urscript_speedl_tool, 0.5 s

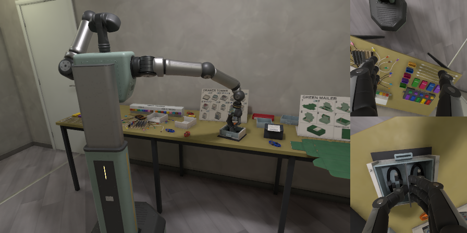R 397 584 1442, -10 99 11, -77 -14 62, 0, tips 0 -7 144, 23 6 146, 0 7 146, -23 8 146. L -690 322 1638, -1 100 0, -99 -1 10, 126, tips 0 76 145, 23 -74 147, 0 -74 147, -23 -74 147. Base. Camera 659, -1 32 95, 100 4 0

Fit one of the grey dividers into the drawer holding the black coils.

speedl(in_tool([0.003, -0.005, 0.047, -0.01, 0.02, 0.00]), a=5) # right
rq_move(254) # right
set_thumb([0.000, 0.000, 0.000]) # right
set_index([0.000, 0.000, 0.000]) # right
set_middle([0.000, 0.000, 0.000]) # right
set_ring([0.000, 0.000, 0.000]) # right
speedl(in_tool([0.000, 0.000, 0.000, 0.00, 0.00, 0.00]), a=5) # left
rq_move(0) # left
set_thumb([0.000, 0.000, 0.000]) # left
set_index([0.000, 0.000, 0.000]) # left
set_middle([0.000, 0.000, 0.000]) # left
set_ring([0.000, 0.000, 0.000]) # left
set_base([0.000, 0.000, 0.000])
